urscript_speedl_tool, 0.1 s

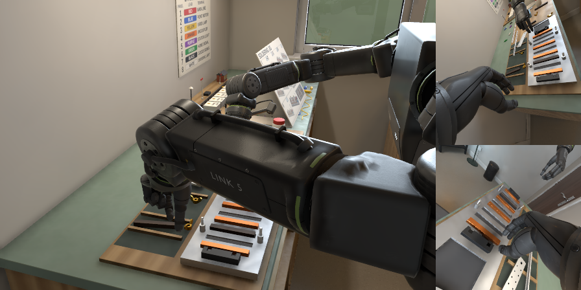R 50 434 843, 0 100 -1, -28 -1 -96, 20, tips 12 23 104, 20 56 105, 5 56 105, -8 34 55, -18 33 50. L -63 341 487, 0 100 0, 30 0 -95, 19, tips 13 -24 104, 20 -55 105, 6 -55 105, -8 -33 55, -18 -33 50. Base. Camera 514, 0 41 91, 100 0 0

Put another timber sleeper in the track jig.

speedl(in_tool([-0.035, -0.231, -0.003, 0.00, 0.00, 0.00]), a=5) # right
rq_move(191) # right
set_thumb([0.000, 0.000, 0.000]) # right
set_index([0.000, 0.000, 0.000]) # right
set_middle([0.000, 0.000, 0.000]) # right
set_ring([0.000, 0.000, 0.000]) # right
set_little([0.000, 0.000, 0.000]) # right
speedl(in_tool([0.000, 0.000, 0.000, 0.00, 0.00, 0.00]), a=5) # left
rq_move(197) # left
set_thumb([0.000, 0.000, 0.000]) # left
set_index([0.000, 0.000, 0.000]) # left
set_middle([0.000, 0.000, 0.000]) # left
set_ring([0.000, 0.000, 0.000]) # left
set_little([0.000, 0.000, 0.000]) # left
set_base([0.000, 0.000, 0.00])
